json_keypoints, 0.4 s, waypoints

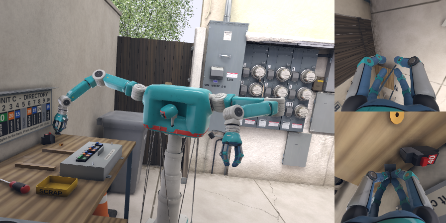R 259 -768 72, 7 -18 -98, 33 -93 19, 7, tips 0 -9 122, 11 0 122, 0 11 122, -11 0 122. L 502 390 185, 42 10 -90, -45 -84 -30, 27, tips 0 21 123, 21 0 123, 0 -20 123, -21 0 123. Base. Camera 1395 398 521, -93 -32 -17, -33 94 9
{"right": {"points": [250.0, -746.1, 189.3, 254.5, -755.1, 69.0, 263.3, -780.0, 74.2], "thumb": [0.0, -9.3, 121.6], "index": [11.3, 0.0, 121.8], "middle": [0.0, 11.0, 122.2], "ring": [-11.0, 0.0, 122.3]}, "left": {"points": [451.5, 378.7, 293.1, 491.2, 370.4, 177.7, 512.3, 410.4, 191.8], "thumb": [0.0, 20.6, 123.4], "index": [20.8, 0.0, 123.2], "middle": [0.0, -20.2, 122.8], "ring": [-20.8, 0.0, 123.2]}, "base": [0.0, 0.0, 0.000]}

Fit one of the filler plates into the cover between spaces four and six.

{"right": {"points": [277.1, -654.6, 250.4, 292.6, -678.1, 133.3, 301.1, -695.1, 139.5], "thumb": [0.0, 18.6, 97.6], "index": [-26.7, 0.0, 83.3], "middle": [0.0, -27.9, 83.3], "ring": [27.9, 0.0, 82.2]}, "left": {"points": [451.3, 378.8, 293.2, 490.8, 370.1, 177.7, 512.2, 410.9, 192.0], "thumb": [0.0, 21.3, 122.6], "index": [20.6, 0.0, 122.8], "middle": [0.0, -20.5, 123.0], "ring": [-20.7, 0.0, 122.8]}}
